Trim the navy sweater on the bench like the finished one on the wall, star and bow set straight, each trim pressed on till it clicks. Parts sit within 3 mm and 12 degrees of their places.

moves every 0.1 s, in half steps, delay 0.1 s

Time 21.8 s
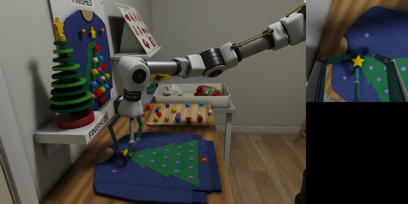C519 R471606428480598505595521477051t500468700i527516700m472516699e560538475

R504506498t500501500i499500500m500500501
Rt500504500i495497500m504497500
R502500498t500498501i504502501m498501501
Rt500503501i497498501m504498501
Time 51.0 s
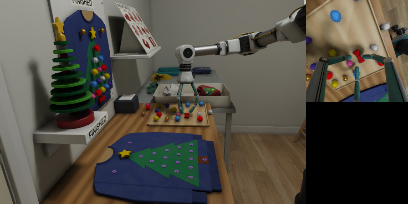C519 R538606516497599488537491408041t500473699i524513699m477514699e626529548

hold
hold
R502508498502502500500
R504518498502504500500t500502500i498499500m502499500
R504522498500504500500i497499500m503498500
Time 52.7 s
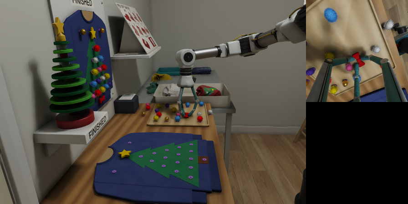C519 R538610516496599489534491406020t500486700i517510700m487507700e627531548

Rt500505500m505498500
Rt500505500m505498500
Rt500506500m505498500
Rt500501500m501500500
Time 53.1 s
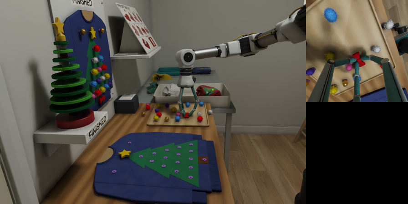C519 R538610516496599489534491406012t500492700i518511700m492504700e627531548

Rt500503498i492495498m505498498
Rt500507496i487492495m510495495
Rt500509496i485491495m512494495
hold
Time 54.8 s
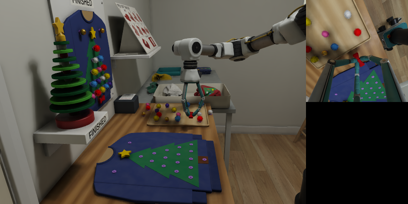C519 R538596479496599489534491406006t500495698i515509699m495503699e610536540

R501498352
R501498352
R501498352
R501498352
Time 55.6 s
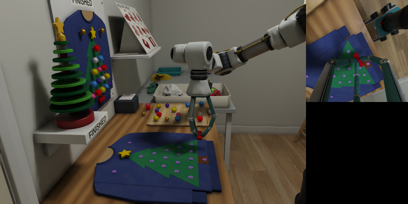C519 R538596431496599489534491406006t500495698i515509699m495503699e583547513

R502528426t500507498i488494496m510494496
R503534456
R501524480
R502514492
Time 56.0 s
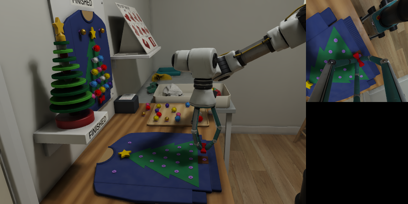C519 R538600417496599489534491406006t500495698i514509699m495502699e577550502

hold
hold
hold
R504510496500490500500
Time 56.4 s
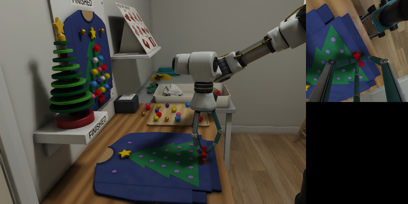C519 R538602416496599489534491406006t500494699i514509699m495502699e578551502

R508520494500482500500i489492495
R508526494500482500500
R506522496
R504516498i488491495m511496495
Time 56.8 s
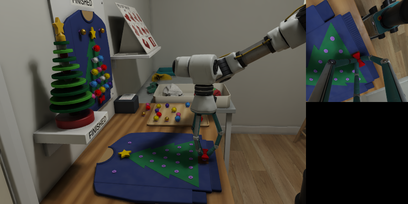C519 R538605416497599489539491409007t500494699i516510699m495502699e578552502

R502510498t500505499i490493497m508497497
Rt500502499i496498499m503499499
Rt500500499i500501500m499500500
Rt500499500i500501500m499501500
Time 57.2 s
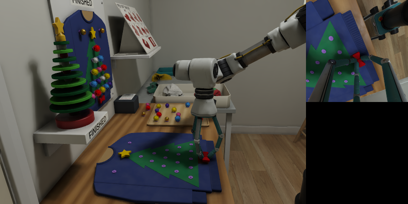C519 R539607415497599488542491410009t500494699i517510700m495502699e579553502

Rt500498500i501500500m498501500
Rt500497500i501500500m498501500
Rt500492500i504502499m493504500
Rt500486500i509505499m488508500
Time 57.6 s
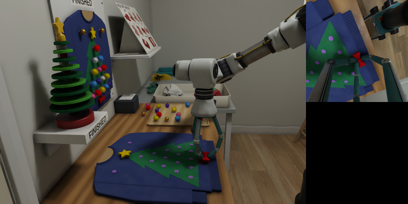C519 R539608415497599488542491410013t500491699i519512700m492503699e579553502

Rt500485501i511506500m486509501
Ri507503501
Ri501500500m496503500
Ri498498500
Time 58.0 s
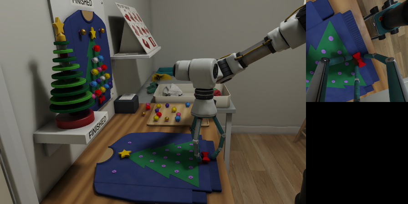C519 R539608415497599488542491410044t500475700i529517699m478512700e579553502

Rt500499500i496498500
Ri496498500
Ri496498500
hold
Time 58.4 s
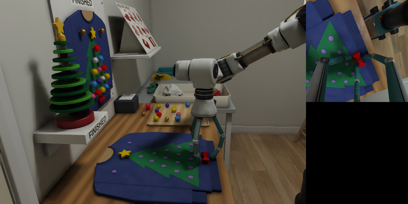C519 R539608415497599488542491410043t500473700i526515699m477513699e579553502

hold
R502496496510508499500t500502500i499499500m501500500
R502494492518514495500t500506498i493496498m507496498
R502494492516514495500t500503500i498499500m502499500
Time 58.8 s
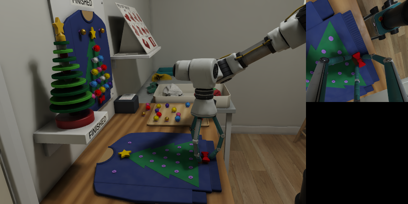C519 R539608416497599489542491409040t500473700i523513699m477513699e579553502

Rt500504501i497498501m503498501
R502498498504504500500t500503501i498499501m502499501
Rt500505500i496498500m504498500
Rt500506500i495497500m504498500
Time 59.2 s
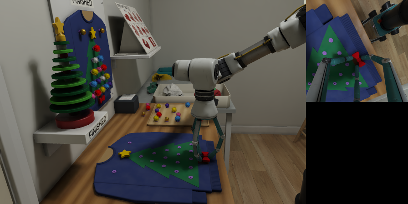C519 R539607415499600496536497407031t500478700i520511700m481511699e575552497

Rt500506500m504498500
Rt500506500i500500499m504498500
Rt500506500m505498500
Rt500506500i501500500m505499500
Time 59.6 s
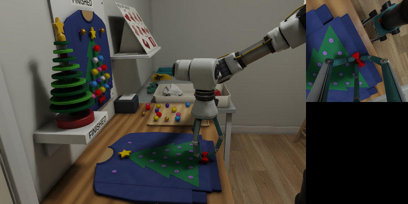C519 R539607415498600497536498407021t500485700i516509700m485507700e575552497

Rt500506499m505499500
Rt500502499m506498500
Rm505498500
Rt500503499i497499499m503500499
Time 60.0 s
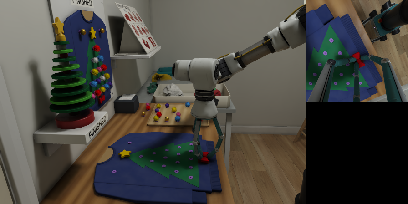C519 R539607416498600497536498407014t500490700i518510700m490504700e575552497

Rt500508498i492496498m507498497
Rt500509497i490495497m509497496
Rt500508497i491494497
Ri491493497m507500498
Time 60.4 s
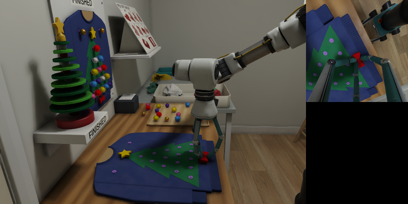C519 R539607416498600497536498407010t500493699i516510700m493501699e575552497

Ri491492497m506501499
hold
hold
R502496496500488498500
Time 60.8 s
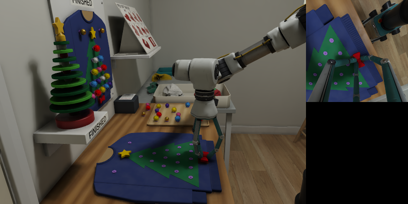C519 R539607416498600497536498407009t500493699i516510700m493501699e575552497

R500494496500478498500i492492496m507502498
R500496496500480500500
R500500496500488500500
R500506498t500503499i492497498m503498499
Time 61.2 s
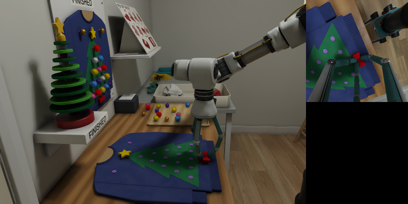C519 R539607415499600497543497410009t500494699i518509700m494503699e575551497

R500506498
R502504498
Rt500504499i492496498m504499498
Rt500505499i491495498m505498498
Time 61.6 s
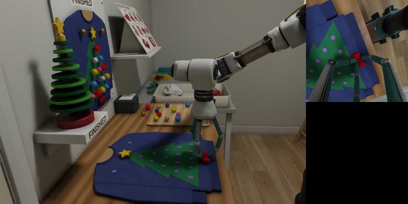C519 R539607415500600497545497411009t500494699i518510700m494502699e575551497

Rt500506498i490494497m506498498
hold
hold
R500496498500504500500
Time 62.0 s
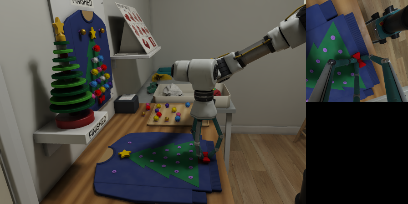C519 R539608415500600497545497411009t500494699i518510699m494502698e575551497

R498492498500506500500
R498488498
R496488498502504502500t500503499i493495498m504499499
hold
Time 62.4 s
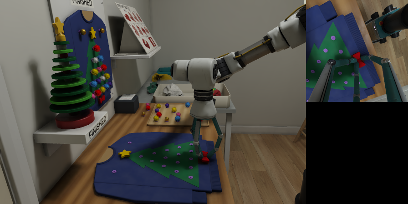C519 R538607415500600496543497410009t500494699i517510700m494502698e575551497

hold
R500498498500500500500i493494498
hold
R502498498
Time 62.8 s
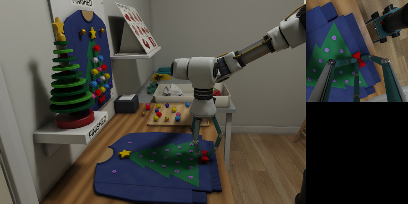C519 R538606415499600497542498409009t500494699i518510700m494502699e574550497

hold
hold
R502504498
R502508498
R502512498
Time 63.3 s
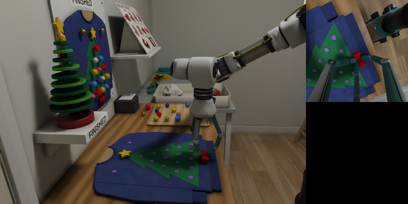C519 R538606415499600497542498409009t500494699i518510700m494502699e574551497

R502510498t500503499i494496498m503499499
Rt500501500i498499500m501500500
Rt500499500i500501500m499500500
R502502498t500499500i501501500m499501500
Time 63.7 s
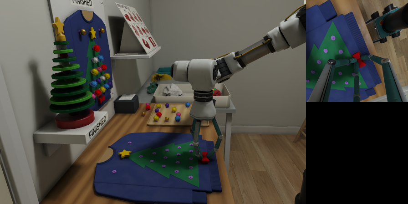C519 R538608415499600497542498409009t500494699i518510700m494502699e575551497

Rt500498500i502501500m498501500
Rt500497500i502501500m498502500
Rt500492500i504502500m494504500
Rt500486500i508505499m488508500
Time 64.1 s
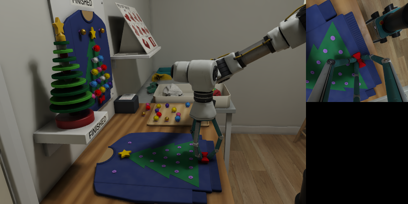C519 R538608415499600497542498409015t500491699i521511700m492503699e575551497

Rt500485500i509505499m487508500
Ri505503500m491506501
Ri500501500
Ri497499500
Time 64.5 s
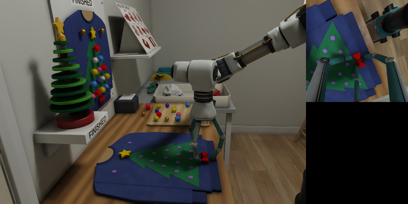C519 R538608415499600497542498409043t500474699i529517699m478512699e575551497

Ri496498500
Ri496497500
Ri497498500
hold
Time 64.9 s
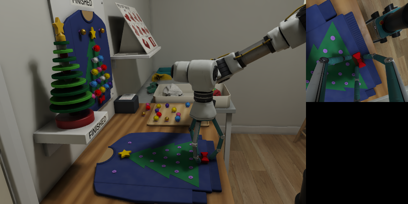C519 R538608415499600497542498409042t500473699i526515699m477513700e575551497

hold
R502482498e494486506
R504470496e486470507
R510466497e483464511
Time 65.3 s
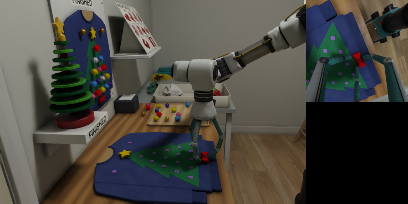C519 R538607415499600497542498409041t500473699i524514699m477513700e575551497

R516476495e489470511
R516486497e493482510
hold
hold
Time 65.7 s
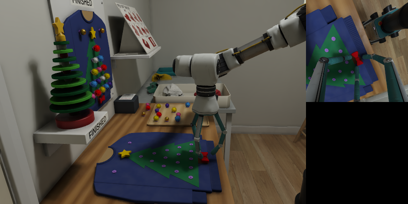C519 R540603415499600497542498409041t500473699i524514699m477513700e573546499

Rt500502500i498499500m503498500
Rt500504500i496498500m505497500
Ri496498500
Rt500504500i496498500m505497500
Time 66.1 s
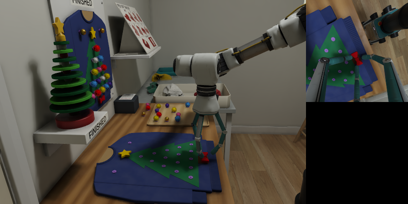C519 R540603415499600497542498409034t500477699i521512699m481511700e572546499

Rt500504500i496498500m505497500
Rt500504500i496498500m505497500
Rt500504500i496498500m505497500
Rt500504500i496498500m505497500
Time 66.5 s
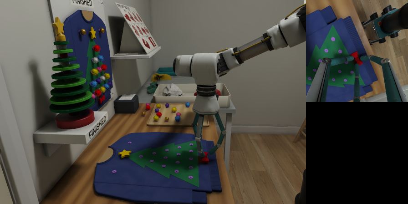C519 R540603415499600497542498409022t500482699i516510699m487507700e572546499

Rt500504500i496497500m505497500
Rt500504500i496497500m505497499
Rt500504500i496497500m505497499
Rt500504500i496498500m504498500
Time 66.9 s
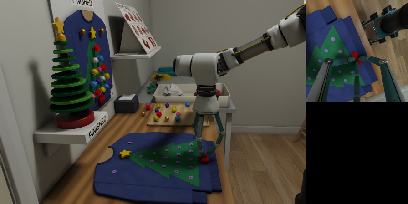C519 R540603415499600497542498409009t500487699i511506699m493504699e572546499

Rt500504500i496498500m503498500
Rt500504500i496498500m502499500
Rt500504500i496498500m502499500
Rt500504500i496497500
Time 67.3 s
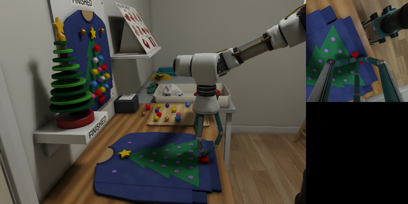C519 R540603415499600497542498409001t500492699i507504700m496502700e572546499

Rt500504500i495497500
R502504498t500501500i498499499
R502510498t500505498i493496497m508495497
R502520498
R502528498i493496497
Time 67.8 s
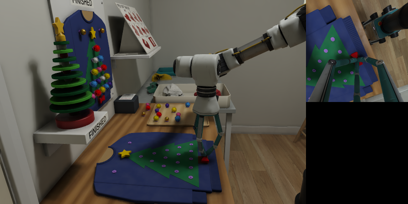C519 R540604415499600497542498409000t500493700i506502700m496502700e572546499

R500542498t500509497i488494495m512493495
R500554500t500517493i478488490m522487489
R502556500t500525489i468483483m532482482
hold
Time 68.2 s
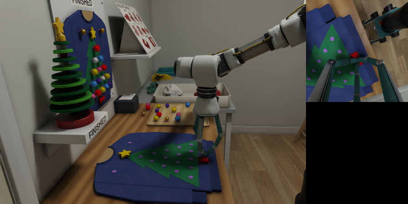C519 R540605415498600496542498409000t500495698i505501698m497502698e573546499

Rm531482484
hold
hold
R502522500t500521492i473486487m528484486
R502494500t500510497i486493495m514492494
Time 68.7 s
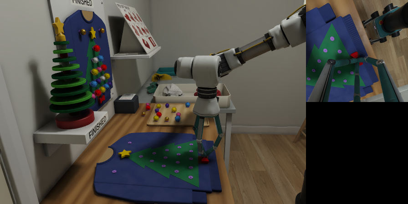C519 R540605415498600496542498409000t500495697i504501697m497502698e573547499

R502470504t500497501i501502500m498501500
R499450514500498500500t500494502i505504502m493504502e493464522
R491442544500494504500t500489501i509507501m489506501e503452548
R483450575500490508500t500485501i513508501m486507501
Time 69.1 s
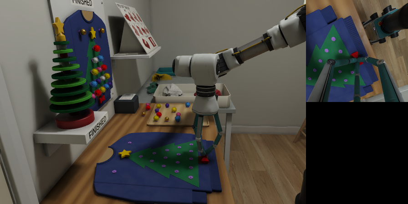C519 R540602416499600497542498409002t500492699i507503698m494504699e572545499

R474468605499486510500i511506500m489506500
R469482620499482512500t500494500
R468492628499482512500
R466496630501482512500
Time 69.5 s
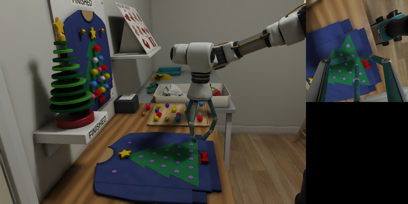C519 R535596430494600496549500413033t500477700i520511699m480511699e577538513

R466496630501482512500
R464498628501482512500
R464498628501482512500
R464498630501482512500
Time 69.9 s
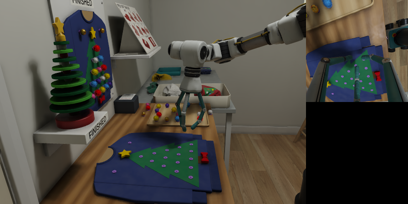C519 R530596449489599495556503418034t500477699i520511699m479512699e589534527

R466498630501482512500
R466498632501482514500
R464498630499482514500
R464498630499482514500
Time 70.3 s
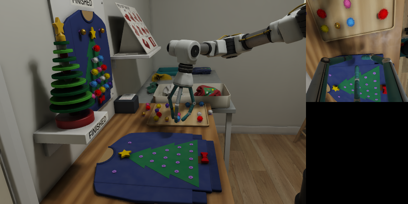C519 R522596474482598494565507425034t500477699i520511699m479512699e601530538

R464504628499482512500
R467512622501482512500
R474528603501486510500
R481540577502490508500
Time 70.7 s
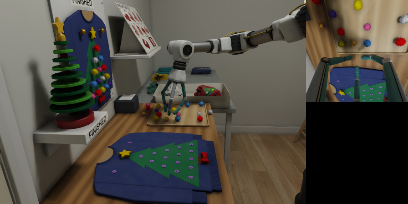C519 R516597495476597491572511432034t500477699i520511699m479512699e611527544

R487544545502494506500
R495542522
R500528506
hold
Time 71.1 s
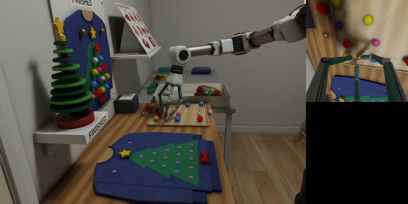C519 R513603505473596490575514435034t500477699i520511699m479512699e615528545

hold
hold
hold
R504510496t500501500i499500500m501499500e504496502
R506520496t500505498i493497498m507496498
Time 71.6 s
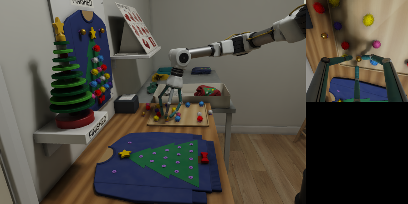C519 R513606505473596490575515435034t500477699i520511699m479512699e615529545

R506522498t500502500i499499500m502499500
R504516498t500503501i497498501m503498501
Rt500502501i498499501m502499501
Rt500504500i496498500m504498500
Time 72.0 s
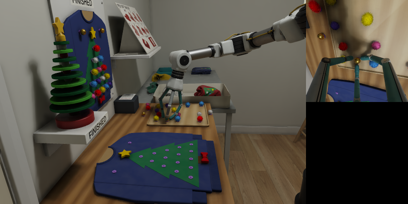C519 R514609505473596490575515435027t500480699i517510699m483510699e616529545

Rt500505500i496498500m505497500
Rt500505500i496498500
Rt500501500i499500500m501500500
Rt500504498i494496497m506497497
